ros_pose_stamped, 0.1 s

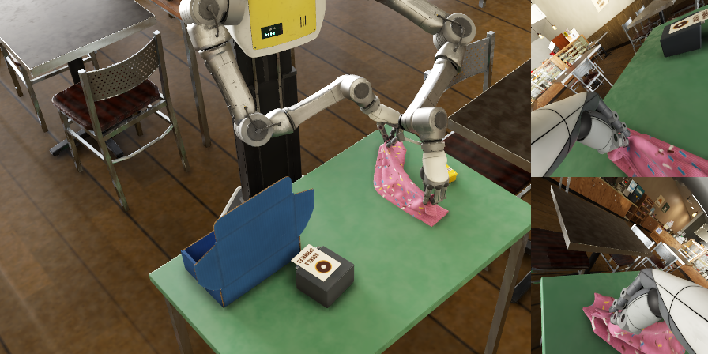R 365 243 52, 0 -1 -100, 58 81 0, 0, tips 17 42 134, 26 54 136, 4 52 135, -11 51 131. L 666 191 69, -1 0 -100, -95 32 0, 0, tips 17 -43 135, 26 -53 136, 5 -53 135, -11 -51 132. Base. Camera 1817 -717 1536, -68 25 -69, 40 91 -8
right_pose: {position: {x: 0.3652, y: 0.2431, z: 0.0517}, orientation: {x: 0.305, y: 0.952, z: -0.003, w: 0.002}}
right_gripper: {position: 0.0000}
right_thumb: {thumb_x: 0.0171, thumb_y: 0.0420, thumb_z: 0.1344}
right_index: {index_x: 0.0260, index_y: 0.0538, index_z: 0.1356}
right_middle: {middle_x: 0.0040, middle_y: 0.0519, middle_z: 0.1347}
right_ring: {ring_x: -0.0112, ring_y: 0.0511, ring_z: 0.1308}
left_pose: {position: {x: 0.6663, y: 0.1914, z: 0.0685}, orientation: {x: 0.582, y: -0.813, z: 0.000, w: 0.004}}
left_gripper: {position: 0.0000}
left_thumb: {thumb_x: 0.0171, thumb_y: -0.0426, thumb_z: 0.1355}
left_index: {index_x: 0.0263, index_y: -0.0535, index_z: 0.1356}
left_middle: {middle_x: 0.0046, middle_y: -0.0525, middle_z: 0.1353}
left_ring: {ring_x: -0.0111, ring_y: -0.0515, ring_z: 0.1316}
base: {forward: 0.0000, left: 0.0000, turn_left: 0.000}

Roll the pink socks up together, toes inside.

right_pose: {position: {x: 0.3679, y: 0.2522, z: 0.0288}, orientation: {x: 0.305, y: 0.952, z: 0.001, w: 0.001}}
right_gripper: {position: 0.0005}
right_thumb: {thumb_x: 0.0221, thumb_y: 0.0779, thumb_z: 0.1164}
right_index: {index_x: 0.0198, index_y: 0.0336, index_z: 0.1263}
right_middle: {middle_x: 0.0055, middle_y: 0.0440, middle_z: 0.1299}
right_ring: {ring_x: -0.0111, ring_y: 0.0519, ring_z: 0.1317}
left_pose: {position: {x: 0.6682, y: 0.2033, z: 0.0463}, orientation: {x: 0.582, y: -0.813, z: 0.000, w: 0.002}}
left_gripper: {position: 0.0004}
left_thumb: {thumb_x: 0.0219, thumb_y: -0.0820, thumb_z: 0.1157}
left_index: {index_x: 0.0188, index_y: -0.0320, index_z: 0.1247}
left_middle: {middle_x: 0.0054, middle_y: -0.0422, middle_z: 0.1298}
